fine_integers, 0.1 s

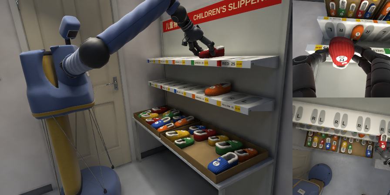R 798 -678 684, 66 10 -74, -13 99 1, 63, tips 0 -42 176, 15 43 178, -15 43 178. Base. Camera 170 -1548 729, 28 93 -26, 95 -31 -9
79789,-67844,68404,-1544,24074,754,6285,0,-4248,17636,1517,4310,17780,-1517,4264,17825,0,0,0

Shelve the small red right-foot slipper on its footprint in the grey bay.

85236,-67073,68161,-1521,24120,671,4836,0,-2459,17214,1517,2832,17504,-1517,2677,17528,-6,-1,-8
